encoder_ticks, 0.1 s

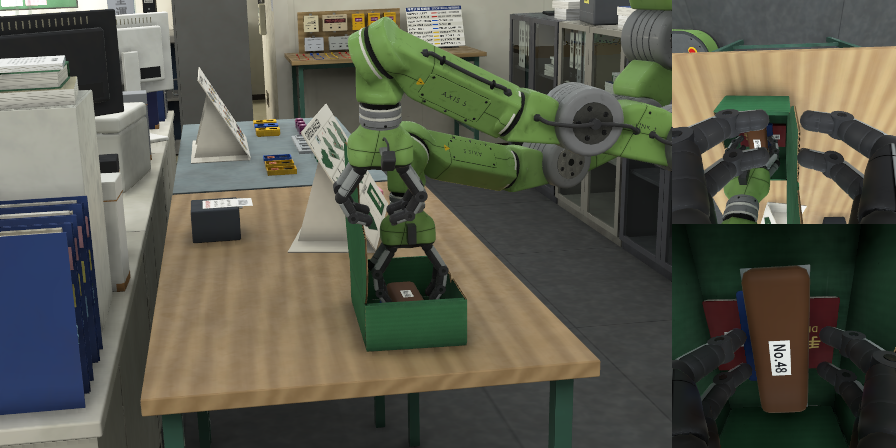R joints -21 26 36 44 130 134 -29, 592 -4 51, 0 0 -100, -100 -1 0, 64, tips 18 -41 146, 18 39 146, -18 39 146, -18 -40 147. L joints 4 47 46 25 120 159 -70, 662 202 238, 1 -16 -99, 100 0 1, 24, tips 19 20 131, 18 -20 131, -18 -20 131, -18 20 131. Torso joints 666. Base. Camera 814 1576 605, -6 -96 -26, -100 7 -4
1810,2347,2457,2546,3527,3574,1715,64,18,-41,146,18,39,146,-18,39,146,-18,-40,147,2096,2578,2571,2331,3415,3861,1256,24,19,20,131,18,-20,131,-18,-20,131,-18,20,131,666,0,0,2048

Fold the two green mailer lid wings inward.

1812,2334,2545,2522,3458,3669,1644,65,18,-41,146,18,40,146,-18,39,146,-18,-41,147,2096,2577,2573,2330,3414,3861,1255,24,19,20,131,18,-19,131,-18,-20,131,-18,20,131,666,0,0,2048
